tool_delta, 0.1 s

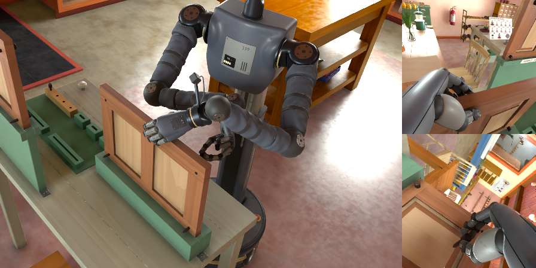R 101 894 951, -80 18 -57, 59 13 -80, 8, tips 16 35 123, 24 57 125, 5 59 125, -10 43 55, -22 41 51. L -66 814 969, -49 70 52, 76 6 64, 18, tips 17 -31 124, 21 -65 126, 4 -63 124, -13 -62 121, -27 -60 109. Base. Camera 1194, 6 65 76, 100 -10 0

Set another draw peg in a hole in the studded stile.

R473532491492489493492t501510497i499495498m500493497r500500500l501499501 L499499502500500499485t501469487i499517494m500510495r501503499l500502499
